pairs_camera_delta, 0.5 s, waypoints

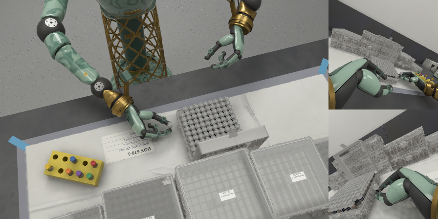R 9 46 733, 96 12 26, 1 90 -44, 0, tips 13 30 103, 14 48 104, 6 37 54. L 125 -127 748, -84 52 14, -43 -81 41, 9, tips 13 -24 104, 13 -55 105, 5 -36 62. Camera 705, -2 -44 -90

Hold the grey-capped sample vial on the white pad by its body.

R: position x=-6 y=-15 z=-7 rotation rx=+0.0 ry=-0.8 rz=-1.4 grip=-1 thumb thumb_x=+0 thumb_y=+6 thumb_z=-2 index index_x=+0 index_y=-6 index_z=-2 middle middle_x=+0 middle_y=+1 middle_z=-1 | L: position x=-14 y=+10 z=-1 rotation rx=-0.6 ry=-1.8 rz=-0.6 grip=+6 thumb thumb_x=+0 thumb_y=+4 thumb_z=+0 index index_x=+0 index_y=-5 index_z=+0 middle middle_x=+0 middle_y=+0 middle_z=+0
